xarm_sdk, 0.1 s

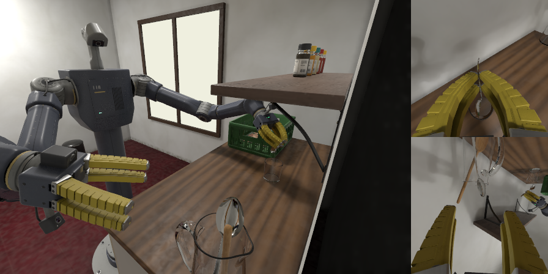R 852 -331 297, 72 65 -26, -67 74 0, 91. L 922 275 192, 74 -38 -55, -48 -88 -4, 1. Camera 1106 -471 502, -57 73 -37, 79 62 0
right.set_servo_cartesian([851.5, -331.5, 297.4, -179.9, 75.0, -137.9])
right.set_gripper_position(703)
left.set_servo_cartesian([921.5, 275.5, 192.4, -176.0, -56.7, -32.2])
left.set_gripper_position(7)

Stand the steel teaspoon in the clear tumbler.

right.set_servo_cartesian([851.4, -331.6, 297.5, -179.9, 75.0, -137.8])
right.set_gripper_position(699)
left.set_servo_cartesian([929.5, 285.7, 193.4, -178.6, -61.2, -25.9])
left.set_gripper_position(0)
